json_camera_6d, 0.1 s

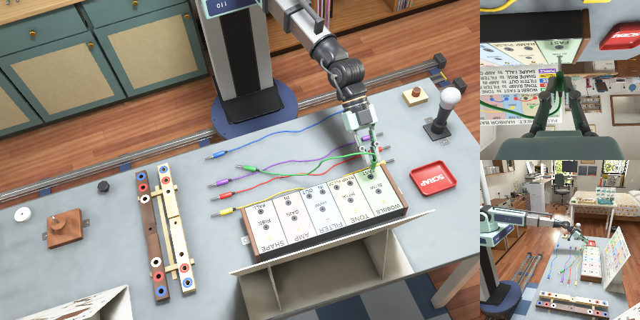R 339 -4 1126, 30 95 5, 95 -30 4, 13. Base. Camera 1903, -14 -54 -83
{"arm": {"position": [0.339, -0.004, 1.126], "rotation": [-0.049, -0.034, 0.998, 0.952, -0.304, 0.037], "gripper": 0.013}, "base": [0.000, 0.000, 0.000]}

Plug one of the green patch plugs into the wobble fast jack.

{"arm": {"position": [0.339, -0.003, 1.129], "rotation": [-0.050, -0.034, 0.998, 0.952, -0.304, 0.037], "gripper": 0.000}, "base": [0.000, 0.000, 0.000]}
